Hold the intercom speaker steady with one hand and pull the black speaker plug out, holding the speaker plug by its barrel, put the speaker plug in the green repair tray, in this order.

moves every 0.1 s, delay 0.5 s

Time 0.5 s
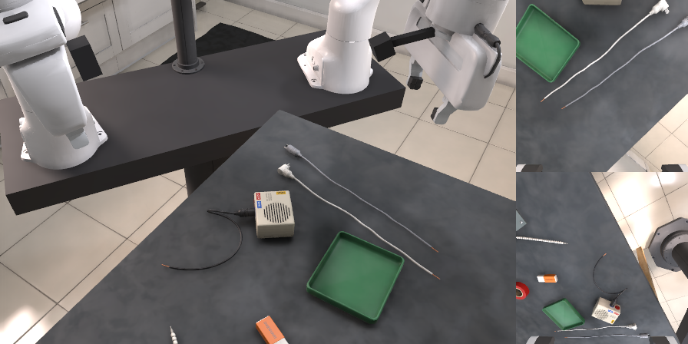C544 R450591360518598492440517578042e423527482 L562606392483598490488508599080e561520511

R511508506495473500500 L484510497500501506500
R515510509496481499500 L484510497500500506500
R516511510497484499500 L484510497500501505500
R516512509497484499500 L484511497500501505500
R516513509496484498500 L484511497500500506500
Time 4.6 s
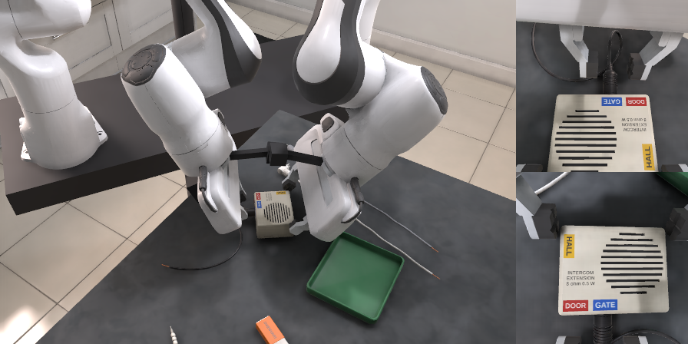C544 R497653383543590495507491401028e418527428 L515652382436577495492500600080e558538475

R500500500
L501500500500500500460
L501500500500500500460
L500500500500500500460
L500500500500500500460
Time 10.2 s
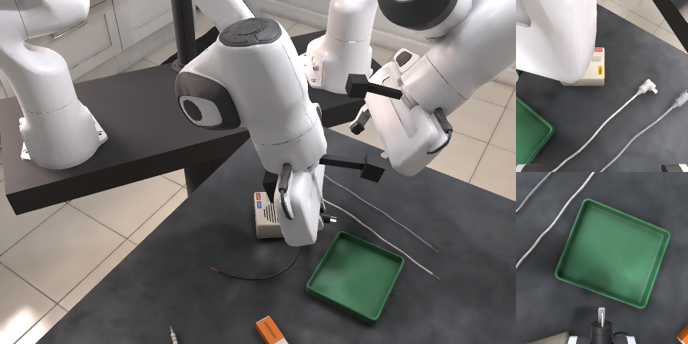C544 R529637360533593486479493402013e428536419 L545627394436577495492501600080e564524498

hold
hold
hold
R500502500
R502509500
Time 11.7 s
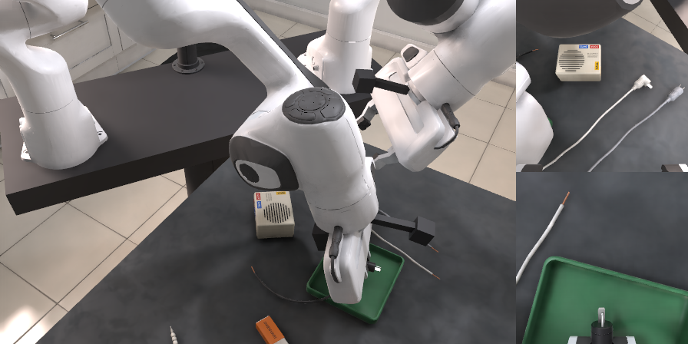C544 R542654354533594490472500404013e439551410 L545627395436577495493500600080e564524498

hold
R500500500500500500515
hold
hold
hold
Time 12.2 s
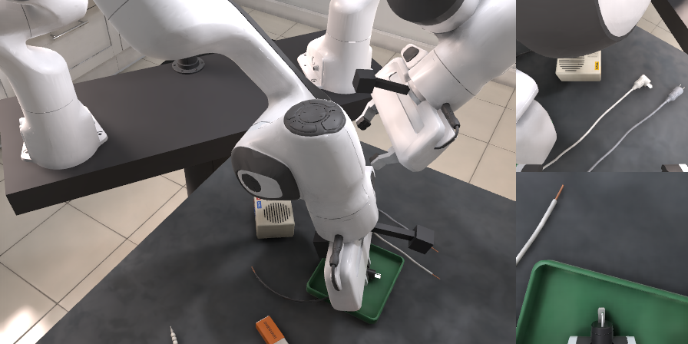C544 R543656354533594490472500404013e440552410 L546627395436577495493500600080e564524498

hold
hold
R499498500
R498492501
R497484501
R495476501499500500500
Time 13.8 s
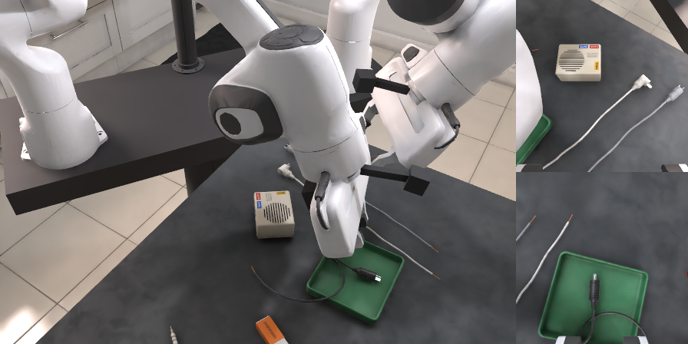C544 R537630355537589474470486406028e431536422 L545627395436577495493500600080e564524498

hold
hold
hold
hold
hold
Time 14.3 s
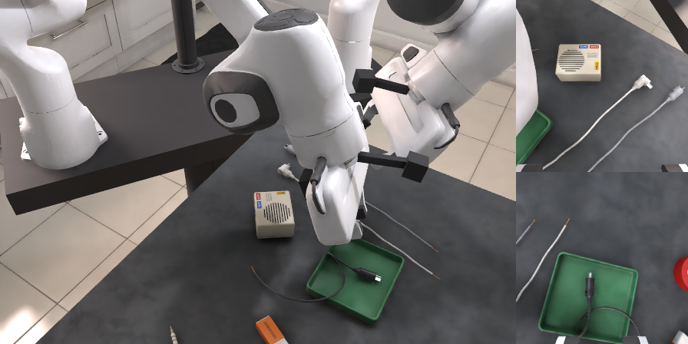C544 R537629355537589473470485406028e431536423 L545627395436577495493500600080e564524498

hold
hold
hold
hold
hold
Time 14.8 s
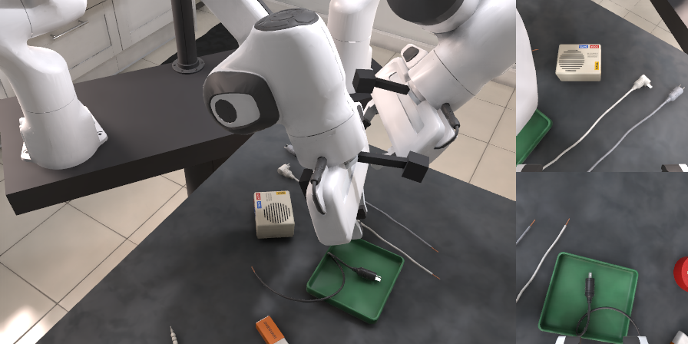C544 R537629355537589473470485406028e431536423 L545627395436577495493500600080e564524498

done
